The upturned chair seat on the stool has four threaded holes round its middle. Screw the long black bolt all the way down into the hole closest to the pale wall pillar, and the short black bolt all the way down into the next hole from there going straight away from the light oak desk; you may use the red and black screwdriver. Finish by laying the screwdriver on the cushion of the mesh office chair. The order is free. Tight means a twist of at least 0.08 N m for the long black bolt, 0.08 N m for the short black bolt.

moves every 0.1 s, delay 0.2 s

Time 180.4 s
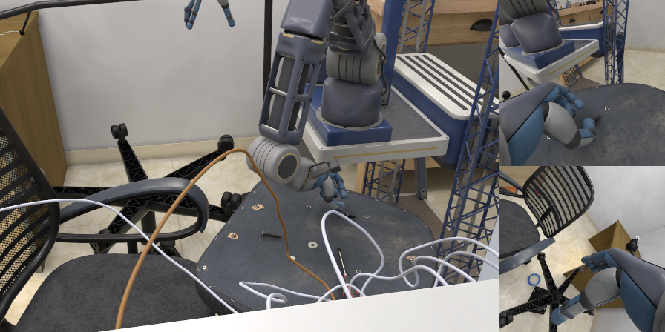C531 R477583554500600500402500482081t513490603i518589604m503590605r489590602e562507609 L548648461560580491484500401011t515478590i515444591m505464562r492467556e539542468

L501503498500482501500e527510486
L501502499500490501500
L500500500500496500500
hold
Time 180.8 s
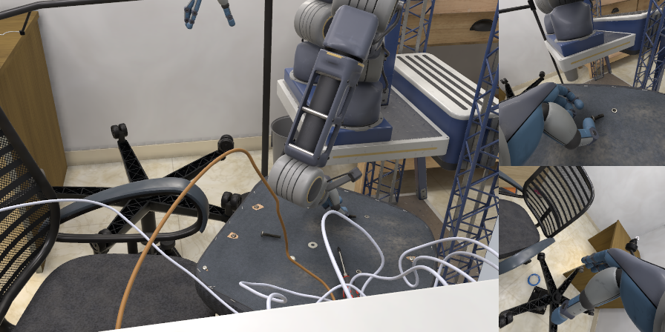C531 R478583554500600500402500482081t513490603i518589604m503590605r489590602e562507608 L548650460559580510517500401011t515478590i515444591m505464562r492467556e551547462

hold
L503503501500501500500e505503497
L506507501500502500500e508506495
L507510502e509507494
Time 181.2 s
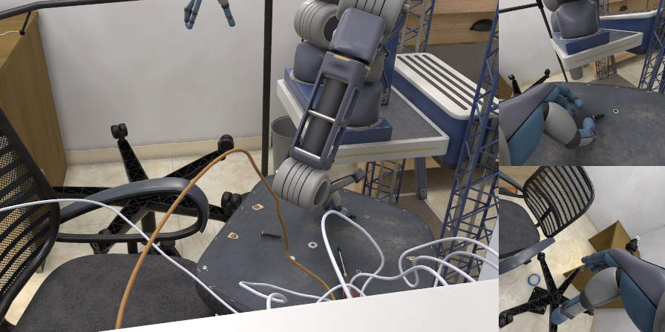C531 R478583554500600500402500482081t513490603i518589604m503590605r489590602e562506608 L548650460559580511519500402011t515478590i515444591m505464562r492467556e551547462

L507510502499502500500e508507494
L506509501e508507495
L504507501e507507495
L502505501e507506496
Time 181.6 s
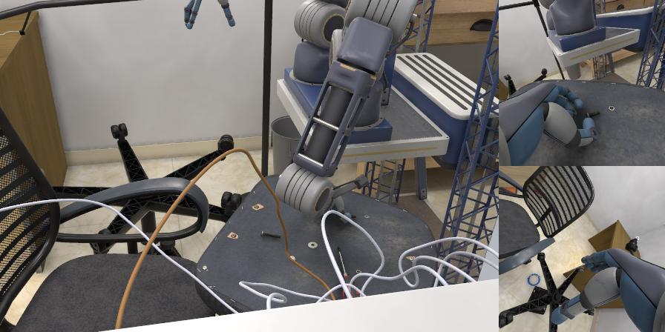C531 R478583554500600500402500482081t513490603i518589604m503590605r489590602e562506608 L550654461560580509516500401011t515478590i515444591m505464562r492467556e555551459

L502503501e506505497
Le504504498
L502503500500500500500r500499500
hold
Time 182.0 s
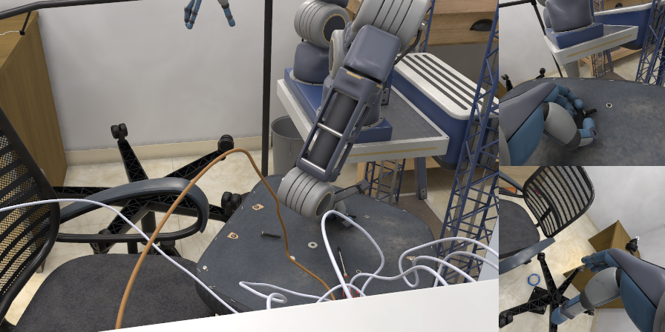C531 R478583554500600500402500482081t513490603i518589604m503590605r489590602e562507608 L551656461559580509516500401011t515478590i515444591m505464562r492467555e558552458

hold
L502501501
Lt500495500i500505500e503502498
hold
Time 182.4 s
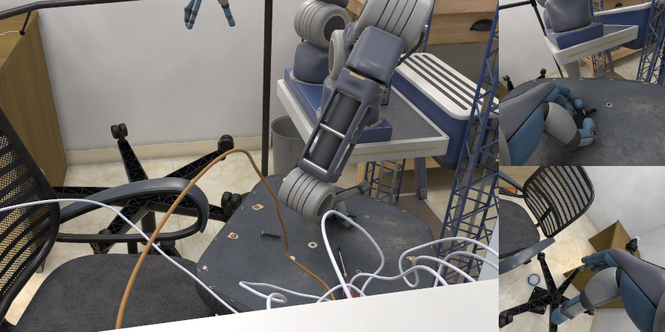C531 R478583554500600500402500482081t513490603i518589604m503590605r489590602e562507608 L551656461558581510516501401011t515478590i515444591m505464562r492466555e558552458

Li500505500
Li501505500
Lt500499500i501505500
Li500503500
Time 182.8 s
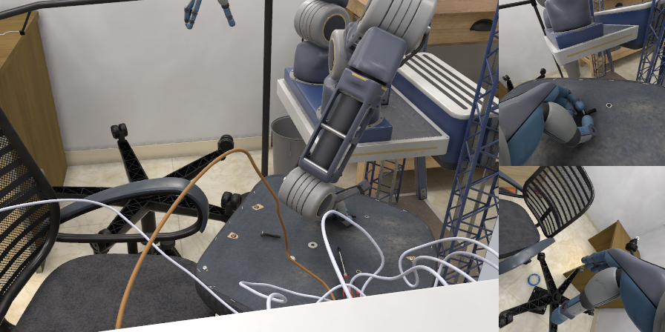C531 R478583554500600500402500482081t513490603i518589604m503590605r489590602e562506608 L551656461559580510516500401004t515473590i515449592m505464562r492466555e559553458

Lt500500499i500501499
Lt500497498i500503498m500500498r500500498
Lt501495497i501505497m500500497
L501500500r500500497e502502499
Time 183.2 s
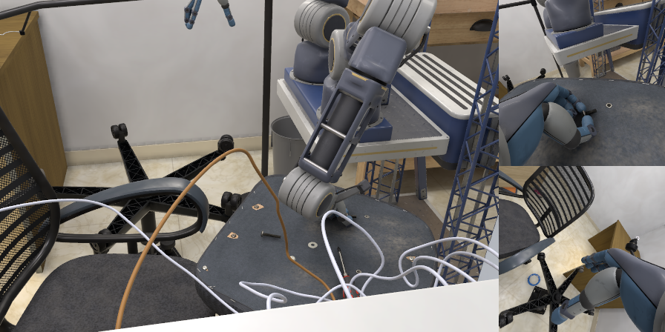C531 R478583554500600500402500482081t513490603i518589604m503590605r489590602e562506608 L551656461559580510516500401003t514473590i515451591m505464562r492466555e559553458

Lt501494498i501506498m500500497e505503499
L501499500r500500498e507503498
Lm500500497r500500498e506502498
L501498500r500500498
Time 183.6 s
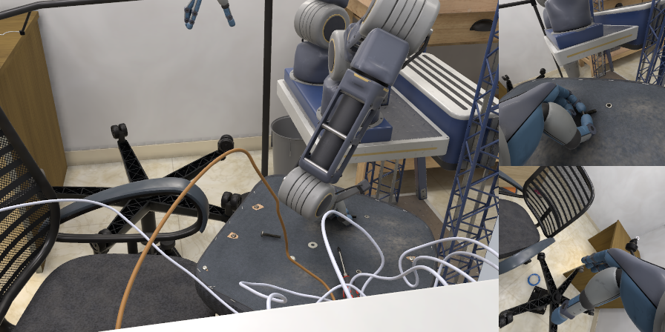C531 R478583554500600500402500482081t513490603i518589604m503590605r489590602e562507608 L551656461559580510516500401001t515472589i515452591m505463558r492466552e561553457

L501497500t500497499i501504498m500500497r500500498
L501495500t500499500i501502499r500499498
L501493501i500501499m500499499r500499499
L501490501t500498500i500502500
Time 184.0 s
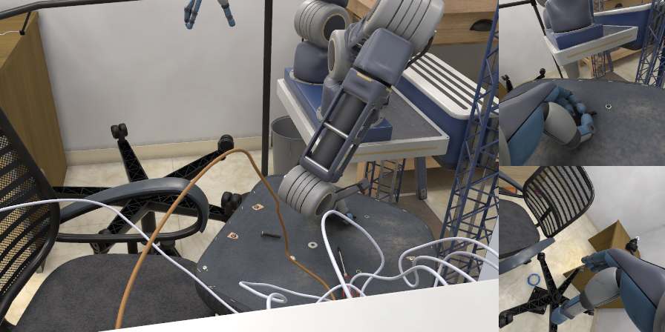C531 R478583554500600500402500482081t513490603i518589604m503590605r489590602e562506608 L551655461559580509516500401000t515471589i516454591m506463555r492466549e562553457

L500486500i500502500m500500501r500499501
L500483500t500497499i501503499r500499500
L501481501t499496501i500502501m500501508r500501507
L501487501
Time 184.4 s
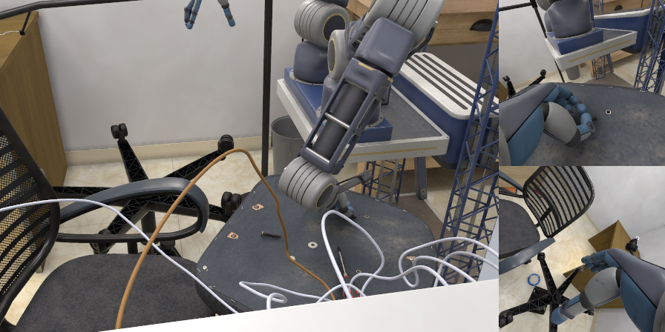C531 R478583554500600500402500482081t513490603i518589604m503590605r489590602e562506608 L551649461559580509516500401000t515469589i516456590m506463555r492465549e563549460

Lt500497501r500501505
Lt500496500i500501500
Lt500499499i500503499m500499500
Lt501498499i501504498m500500498r500500498
Lm500500497
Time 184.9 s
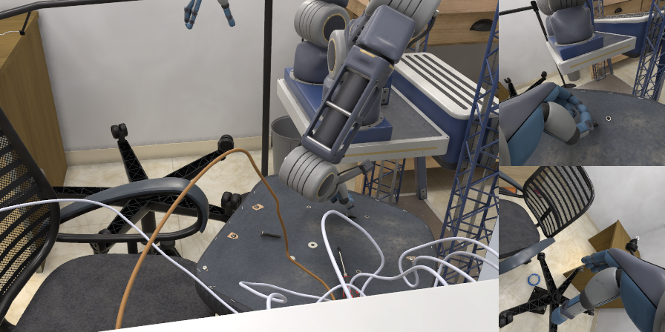C531 R478583554500600500402500482081t513490603i518589604m503590605r489590602e562506608 L551646461559580509516500401000t514466591i516457592m506464562r492466555e563547461

L500501500t500499499i500501498m500500498
L500503500500502500500t500504500i499495500m499500500
L500506501500503500500t499509501i498488500m500500502r500500502
L500508501500503500500t500510500i499487500m500500502
L500509500500503500500i499491500
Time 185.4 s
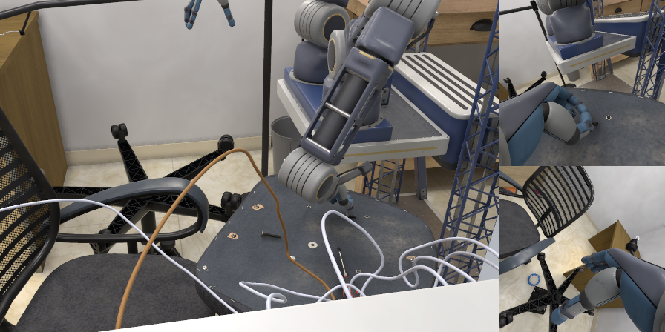C531 R478583554500600500402500482081t513490603i518589604m503590605r489590602e562506608 L551647461560580509514500401000t515468590i516455591m505464560r492466554e562548460

L499509500500503500500
L499509501500503500500
L500509501500504500500
L500508500
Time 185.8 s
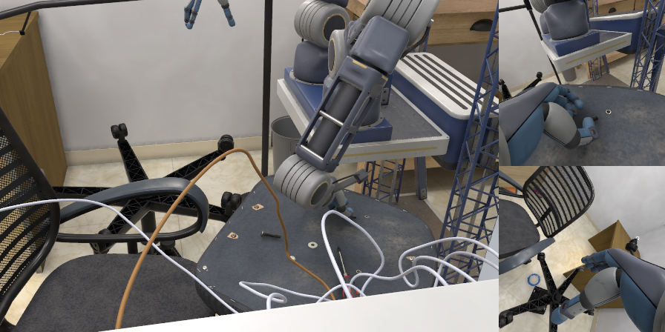C531 R478583554500600500402500482081t513490603i518589604m503590605r489590602e562506608 L551652461560580506510500400011t515477590i515444591m505464562r492466555e560551459

L500507500499502500500
L501506500
L502504501
L502502501
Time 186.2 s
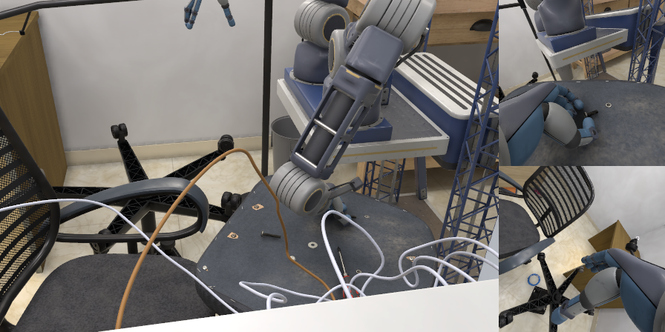C531 R478583554500600500402500482081t513490603i518589604m503590605r489590602e562506608 L550655461560580503506500400011t515477590i514444591m505464562r492466555e559553457

hold
L501502501500500500500
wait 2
L502501500
L502500500t500495500i500505500
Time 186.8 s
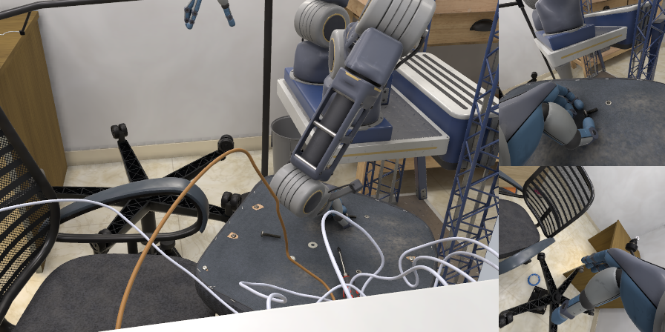C531 R478583554500600500402500482081t513490603i518589604m503590605r489590602e562506608 L550656461560580503506500400011t515477590i514444591m505464562r492466555e559553457

hold
Li501505500
L501500501i501505500
Lt500499500i501505500
Lt500502500i500501500
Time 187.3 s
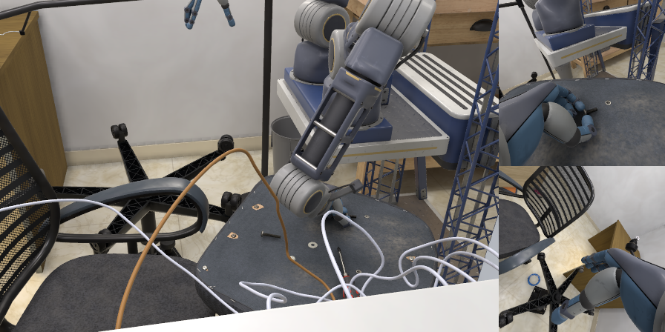C531 R478583554500600500402500482081t513490603i518589604m503590605r489590602e562506608 L550656461560580503506500400003t515473590i515449592m505464562r492466555e559553457

Lt500500499i500501499r500500499
Lt500498498i500502498m500500497r500500498
Li500504498r500500497
Lt500497499
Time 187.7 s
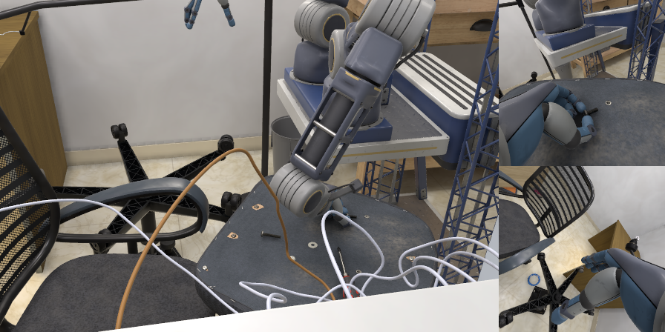C531 R478583554500600500402500482081t513490603i518589604m503590605r489590602e562506608 L550656461560580503506500400003t514473590i515451591m505464561r492466555e559553457

Lm500500497r500500498
Lr500500498
Lm500500497r500500498
Lt501496499i501503500r500500498
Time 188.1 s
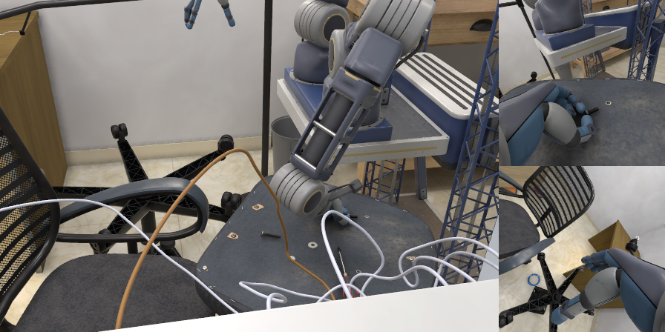C531 R478583554500600500402500482081t513490603i518589604m503590605r489590602e562506608 L551656461560580503506500400002t514473590i516453591m506463557r492466552e559553457

L501499500t500497499i500502500m500499498r500499498
Lm500499500r500499499
L501498500t500498499m500500501
L501497501r500500501
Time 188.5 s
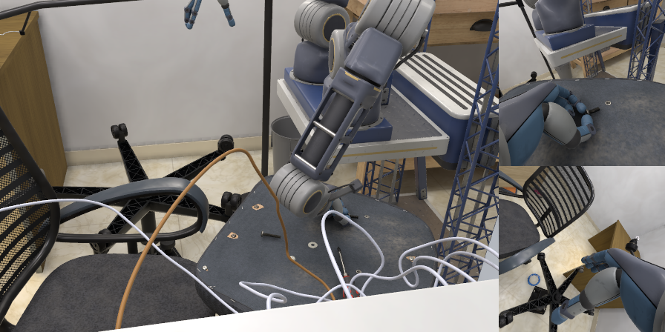C531 R478583554500600500402500482081t513490603i518589604m503590605r489590602e562506608 L551656461560580503506500400002t514472590i515453592m506463555r492465550e559553457

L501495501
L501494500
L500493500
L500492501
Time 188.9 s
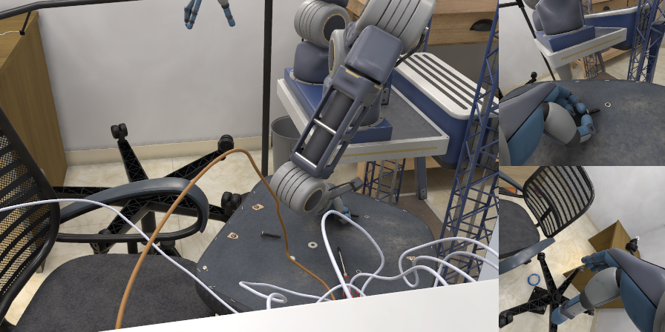C531 R478583554500600500402500482081t513490603i518589604m503590605r489590602e562506608 L551654461560580503506500400001t514472590i515453592m506463556r492465550e559552458

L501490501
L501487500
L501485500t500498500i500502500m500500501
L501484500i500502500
